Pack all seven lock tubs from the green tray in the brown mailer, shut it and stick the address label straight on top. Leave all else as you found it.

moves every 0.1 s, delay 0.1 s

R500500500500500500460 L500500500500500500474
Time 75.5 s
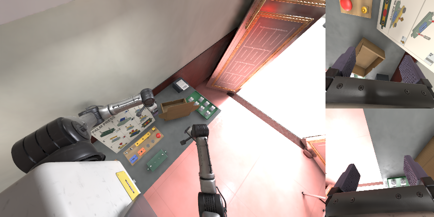C565 R550696285500600500433500574094e550651203 L477684332500600500433500574094e401644302

R507495503500496500460 L500499496
R517488506500490500460 L500499490
R527481510500484500500 L501498482
R531478512500482500500 L501498476
R532476513500481500460 L500497473
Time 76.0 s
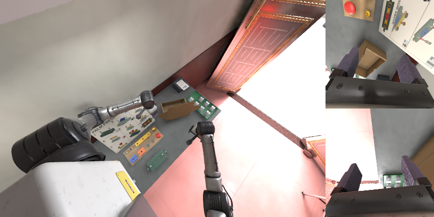C565 R558691288500600500422500562081e555648206 L477684327500600500433500574078e400645301

R533476512500480500460 L500497471
R533476512500480500463 L501496471
R533476513500480500500 L501497471
R532476513500480500500 L500497472
R533476513500480500500 L500497473
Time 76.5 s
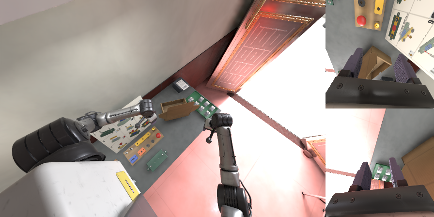C565 R575678295500600500405500530036e567637213 L477682312500600500433500574068e398647295

R531478512500482500500 L501498477
R528480511500483500500 L501498482
R519486507500488499500 L500498489
hold
R501500500500499500500
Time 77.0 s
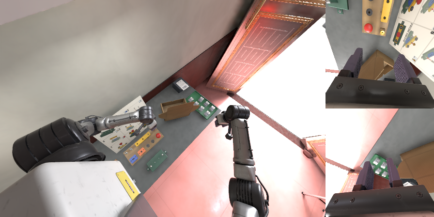C565 R588668300500600500400500503030e574625219 L477681302500600500433500574068e398649290

hold
hold
B501500498
B503500492
B507500483
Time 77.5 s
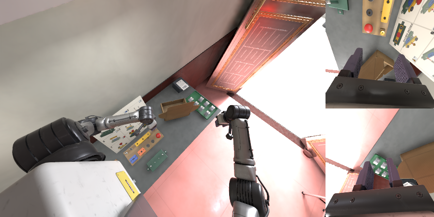C565 R588669300500600500400500502030e574625219 L477681302500600500433500574068e398649290

B510500474
B514501466
B518501458
B521501451
B524503443
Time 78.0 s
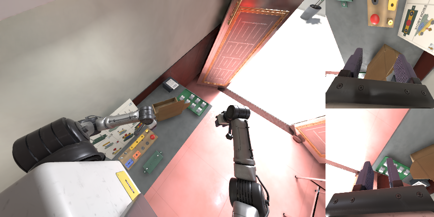C565 R588669300500600500400500502030e574625220 L477681302500600500433500574068e396649288

B527504437
B530505432
B533508427
B535511423
B536513420
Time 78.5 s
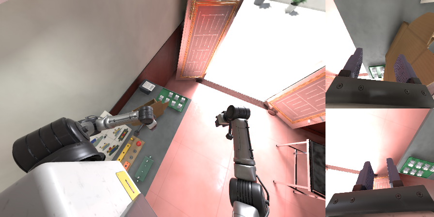C565 R589669300500600500400500502030e573625220 L477681302500600500433500574068e395649286

B537515416
B536518415
B535521414
B535523414
B533524416
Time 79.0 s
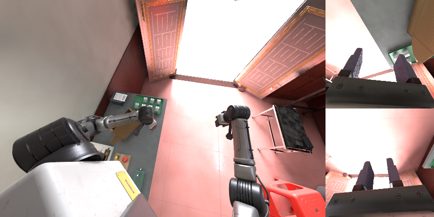C565 R588669300500600500400500502030e574625220 L477681302500600500433500574068e395649286

L501500500 B530526418
B526526420
B524526423
B521525428
B517524434
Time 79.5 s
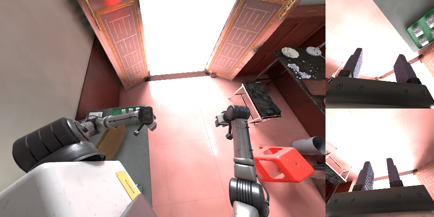C565 R588669300500600500400500502030e574625220 L477681302500600500433500574068e396649286

B514523440
B512520446
B510518453
B507515461
B504511469
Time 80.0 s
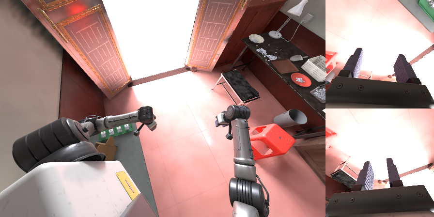C565 R589669300500600500400500502030e575625220 L477681303500600500433500574068e397649288

B503508477
B502505485
hold
B501502495
B502504490
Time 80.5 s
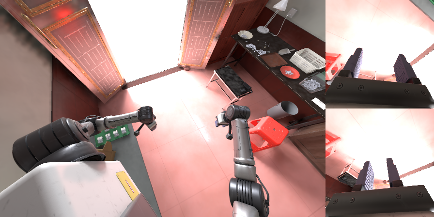C565 R588669300500600500400500502030e575625219 L477681302500600500433500574068e398649290

B502508480
B503511471
B505514463
B505518456
B505522448
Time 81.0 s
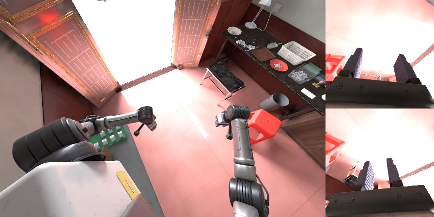C565 R589669300500600500400500502030e575625220 L477681302500600500433500574068e397649288

B506525442
B505528436
B504531430
B503533426
B501535422
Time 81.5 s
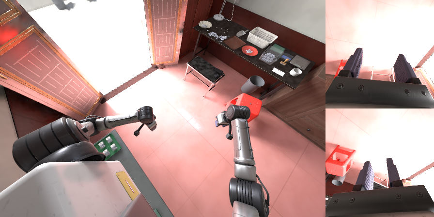C565 R588669300500600500400500502030e575625221 L477681302500600500433500574068e397649287

B499538419
B497540416
B495540415
B492540414
B489539415
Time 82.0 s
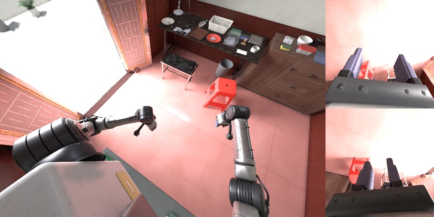C565 R588669300500600500400500502030e576625221 L477681302500600500433500574068e397649287

B487537415
B486535418
B484533421
B483530424
B482527428
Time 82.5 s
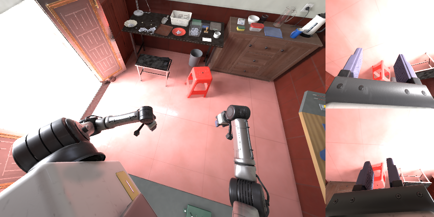C565 R588669300500600500400500502030e576625222 L477681303500600500433500574068e397649288

B483523433
B484520439
B485517445
B486514452
B488511460
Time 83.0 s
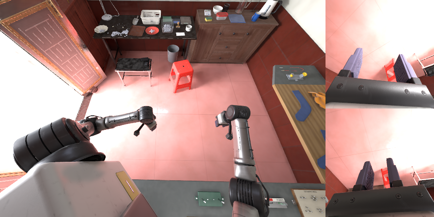C565 R588669300500600500400500502030e575625221 L477681302500600500433500574068e397649289

B491509468
B493506476
B495503484
B498502492
B499502495
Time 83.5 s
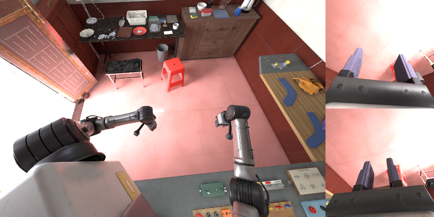C565 R588669300500600500400500502030e575625220 L477681302500600500433500574068e398649290

B497502491
B494504483
B491507473
B488509465
B485510457
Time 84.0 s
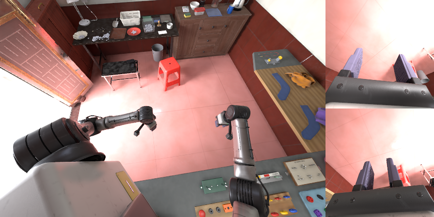C565 R588669300500600500400500502030e575625221 L477681302500600500433500574068e398649289

B482511450
B479513443
B475514437
B472513432
B469513427
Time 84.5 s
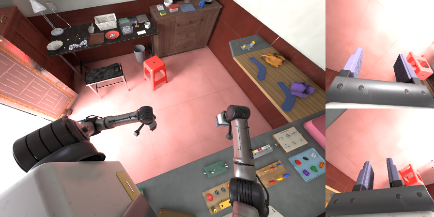C565 R588669300500600500400500502030e576625222 L477681303500600500433500574068e397649289

B467513422
B464511419
B462509417
B460508415
B459505415
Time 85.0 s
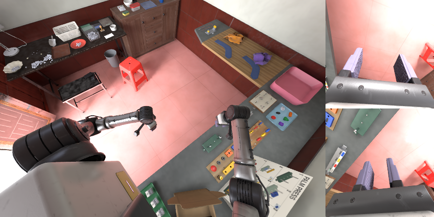C565 R589669300500600500400500502030e576625224 L477681302500600500433500574068e397649289

B459502414
B461500416
B462498417
B463495419
B466493423
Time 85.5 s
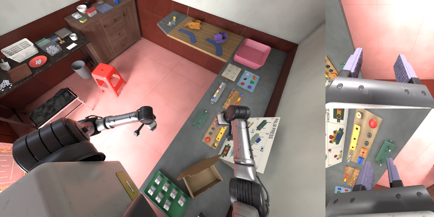C565 R588669300500600500400500502030e575625224 L477681303500600500433500574068e397649289

B469492427
B472492432
B475491438
B479491445
B483491451
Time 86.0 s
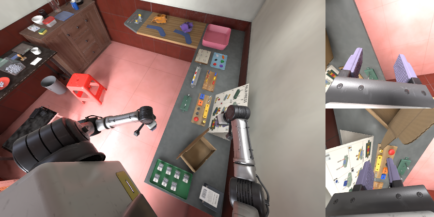C565 R588669300500600500400500502030e575625222 L477681302500600500433500574068e397649290

B486492458
B489494466
B491495474
B494496482
B497498491
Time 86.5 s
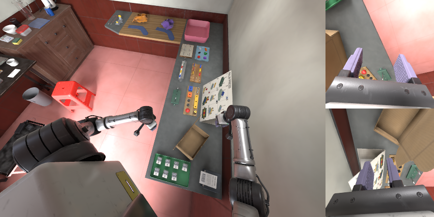C565 R588669300500600500400500502030e575625220 L477681302500600500433500574068e397649290

hold
hold
hold
hold
hold
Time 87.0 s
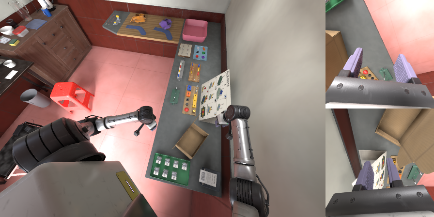C565 R588669300500600500400500502030e574625219 L477681302500600500433500574068e398649290

R500501500500499500500 L500501497500501500500
R499505501500494500500 L503504483500507499500
R497511502500489500500 L505508466500513499500
R495514503500485500500 L506511454500517499500
R495516503500482500500 L507511450501519499500
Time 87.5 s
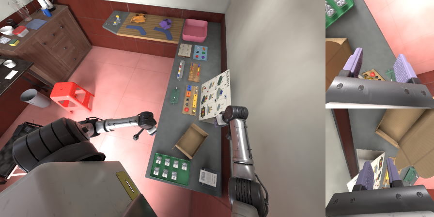C565 R588672300500600500400500492030e574625220 L479683293501600500443500582068e398650288

R495516504500481500500 L507511449501520498500
R496516503500482500500 L508512448500520498500
R496516503500482500500 L507512448500519499500
R496516503500482500500 L508512448500519499500
R495516504500482500500 L507512448500520498500
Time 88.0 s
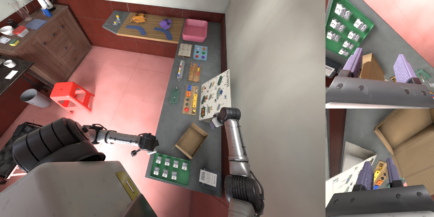C565 R585680302500600500409500459030e572626222 L482689266503600501475500597068e401653281

R495516504500482500500 L507512448500520498500
R496516504500482500500 L507511448500520499500
R496516503500482500500 L508511449500519499500
R496515503501484500500 L507511453500518499500
R496513503501486500500 L505509460500515499500
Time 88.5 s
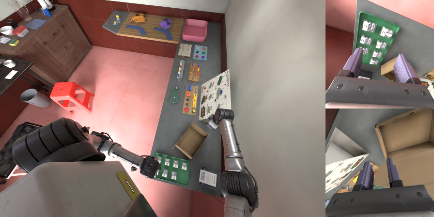C565 R583689304500600500427500432030e568625225 L486696239506600500511500599068e408658272

R498507501500492500500 L503505476499509499500
L501502492
R500500501
L500500500500500500500
hold
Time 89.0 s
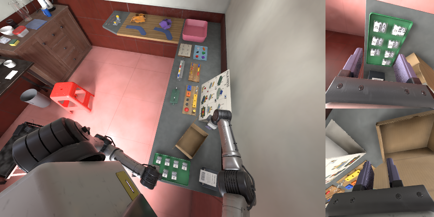C565 R582692305500600500434500425030e567626227 L487698230507600498522500598068e411660267

hold
R500504500e501503500 L500504501e501504501
R500510500e501510500 L500510501e501511501
R500518500e501518500 L500518500e500518501
R499524500e499522500 L500524500e500522500
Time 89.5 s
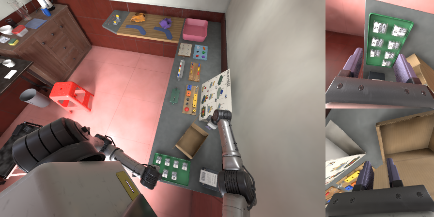C565 R582692305500600500434500425030e567624227 L487698230507600499522500598068e412659268

R500528500e497523502 L500528500e500522500
R500526500e498522501 L500525500e500521500
R500522500e500521500 L500522500e500521500
R501520500e501521499 L500520500e500521500
R501520500e500522500 L500521500e500521500
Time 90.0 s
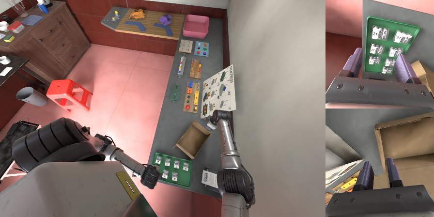C565 R582693305500600500434500425030e566626227 L487699230507600498522500598068e412660268

R500521500e500522500 L500521500e500521500
R499522500e500522500 L500521500e500521500
R500521500e501521499 L500521500e500521500
R500518500e502521499 L500518500e500521500
R500513500e504519497 L500513500e501520500
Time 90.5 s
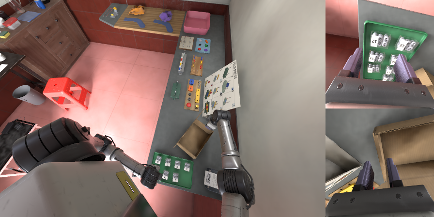C565 R582693305500600500434500425030e566624227 L487699230507600499522500598068e412659268

Re503511498 Le501512500
hold
hold
R500501500
L500501500
R500503500
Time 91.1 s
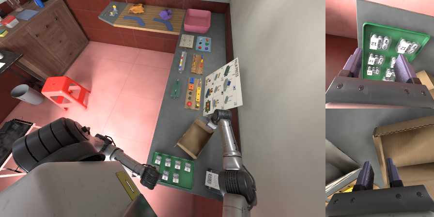C565 R582691305500600500434500425030e567625227 L487697230507600499522500598068e412660268

R500512500500499500500
R500522500
R499527500
R500524500
R500514500
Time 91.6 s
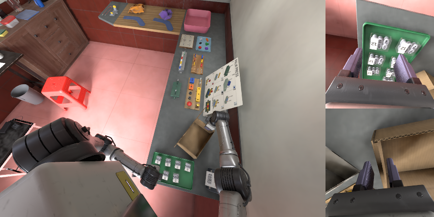C565 R582699305500600500435500424030e563626230 L487697230507600499522500598068e412660268

hold
hold
R500500500500500500495
hold
R500500500
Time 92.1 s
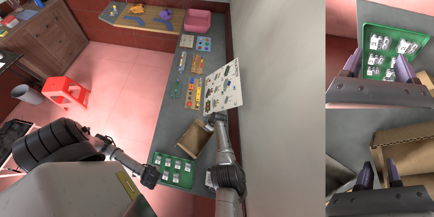C565 R582703305500600500435500424030e561625232 L487697230507600499522500598068e412660268

hold
R501500500500500500495
hold
R500500500500500500495
hold
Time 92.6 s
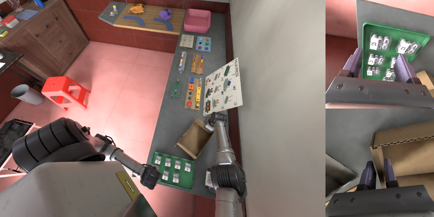C565 R582703305500600500435500424016e561625232 L487697230507600499522500598068e412660268

R500501500500500500495
hold
R500500500500500500497
hold
R499499500
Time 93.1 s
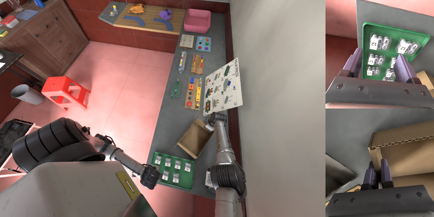C565 R582703305500600500435500424010e561625232 L487697230507600499522500598068e412660268

R497496500500502500500
R494494498500504500500
R491495496500508500500
R487498494500511500500
R484500493500514500500
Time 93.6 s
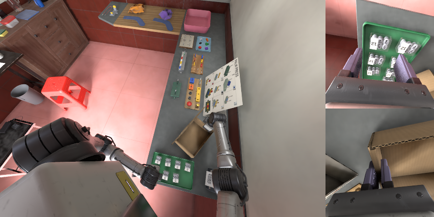C565 R579701304500600500428500430009e562628229 L487697230507600498522500598068e412660268

R482500491500516500500
R483500490500517500500
R484500489500517501500
R484500489500517501500
R485500488500517501500
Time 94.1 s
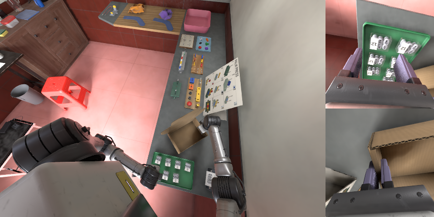C565 R570701299500600500411501454009e563635220 L487697230507600498522500598068e412660268

R486500487500517500500
R488500486500517500500
R489500485500517501500
R489500485500517501500
R490500485500517500500
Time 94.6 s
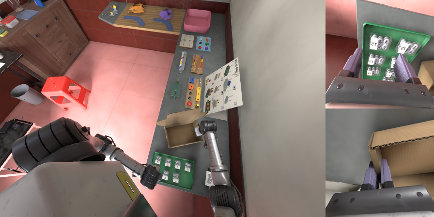C565 R564701291500600500401500484009e562641211 L487697230507600498522500598068e412660268

R491500484500516500500e499509484
R493500486500515501500
R495501488500513501500
R496502492500509501500
R497503495500505500500
